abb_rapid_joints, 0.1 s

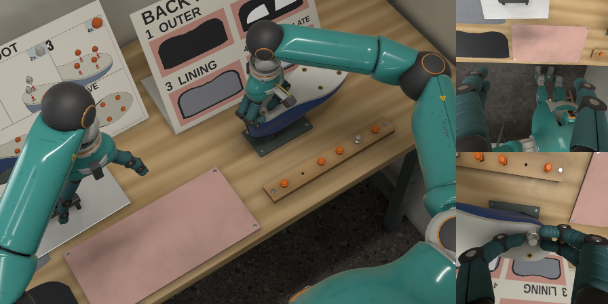R joints 109 57 -65 86 94 -99 -48, 565 -165 136, 0 0 -100, -21 98 0, 21, tips 0 -20 130, 12 18 131, -12 18 130. L joints 138 74 -69 93 -61 116 -32, 455 224 357, 0 0 -100, 0 -100 0, 126, tips 0 75 145, 12 -74 147, -12 -74 147. Torso joints 392. Base. Camera -151 303 1386, 46 -24 -85, -52 -86 -4
T_ROB_R: MoveAbsJ [108.9,57.5,-64.6,86.4,94.1,-99.0,-48.0], vmax, fine, tool0;
T_ROB_R: g_MoveTo 20.8;
T_ROB_R: Set_thumb [0.0,-19.5,129.6];
T_ROB_R: Set_index [11.5,18.2,130.5];
T_ROB_R: Set_middle [-11.5,18.4,130.2];
T_ROB_L: MoveAbsJ [137.5,74.2,-69.3,92.8,-61.2,115.7,-32.4], vmax, fine, tool0;
T_ROB_L: g_MoveTo 126.1;
T_ROB_L: Set_thumb [0.0,75.1,145.4];
T_ROB_L: Set_index [11.5,-74.1,146.5];
T_ROB_L: Set_middle [-11.5,-74.1,146.5];
Set_torso [391.8];
Set_base [0.0,0.0,0.0];

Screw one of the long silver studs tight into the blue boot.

T_ROB_R: MoveAbsJ [108.1,57.0,-63.2,86.5,92.9,-99.7,-76.3], vmax, fine, tool0;
T_ROB_R: Set_thumb [0.0,-20.1,129.9];
T_ROB_R: Set_index [11.5,18.6,130.7];
T_ROB_R: Set_middle [-11.5,18.3,130.3];
